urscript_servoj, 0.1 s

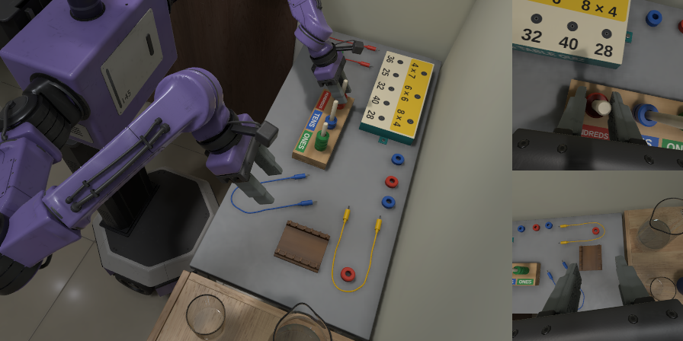R joints 114 59 97 116 53 106 17, 517 -202 355, 56 7 -83, 12 -99 0, 48. L joints 131 55 28 115 54 45 57, 556 297 81, 53 0 -85, 0 -100 1, 32. Torso joints 721. Camera 629 -547 974, -19 49 -85, 93 38 1
servoj([1.9891, 1.0266, 1.6887, 2.0187, 0.9285, 1.8486, 0.3018]) # right
rq_move(126) # right
servoj([2.2822, 0.9621, 0.4894, 2.0044, 0.9448, 0.7926, 0.9870]) # left
rq_move(169) # left
set_torso([0.721])

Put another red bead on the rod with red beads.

rq_move(255) # left
